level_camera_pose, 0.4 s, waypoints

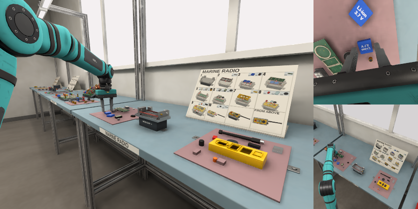R -302 188 856, 0 100 0, -79 0 -61, 39. Camera 216, 0 18 98, 100 1 0
R424547464500600500421500439039

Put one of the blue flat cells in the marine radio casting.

R425550464500600500421500439039
